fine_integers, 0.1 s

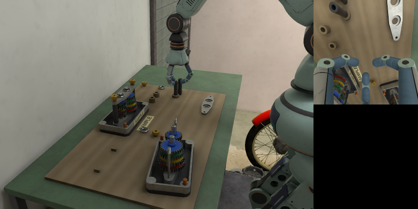R 480 -63 902, 1 2 -100, -70 71 1, 34, tips 0 -25 133, 21 12 132, -21 12 132. Base. Camera 197 990 1353, 30 -84 -45, -94 -33 -1
47978,-6335,90188,-11865,28940,288,3354,0,-2497,13284,2127,1239,13247,-2142,1234,13224,0,0,0

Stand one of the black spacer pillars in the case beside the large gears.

49277,-11235,89341,-11754,29036,109,3354,0,-2490,13284,2055,1221,13247,-2156,1232,13217,1,23,0
